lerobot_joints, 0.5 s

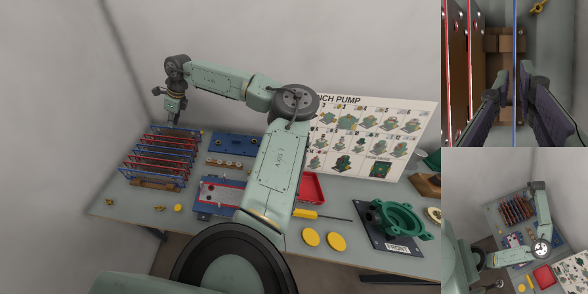R joints 23 107 -86 92 -66 74 -21, 707 309 113, 0 34 -94, 100 0 0, 13. Torso joints 590. Base. Camera 234 13 519, 66 11 -74, 16 -99 0
{"j1.pos": 23.0, "j2.pos": 107.2, "j3.pos": -86.5, "j4.pos": 92.5, "j5.pos": -65.6, "j6.pos": 73.9, "j7.pos": -20.7, "grip.pos": 11, "t1.pos": 590.2, "forward.pos": 0.0, "left.pos": 0.0, "turn_left.pos": 0.0}

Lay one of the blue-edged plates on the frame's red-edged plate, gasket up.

{"j1.pos": 23.5, "j2.pos": 105.2, "j3.pos": -88.7, "j4.pos": 94.4, "j5.pos": -67.9, "j6.pos": 71.3, "j7.pos": -20.2, "grip.pos": 11, "t1.pos": 590.2, "forward.pos": -0.2, "left.pos": 0.1, "turn_left.pos": 0.0}
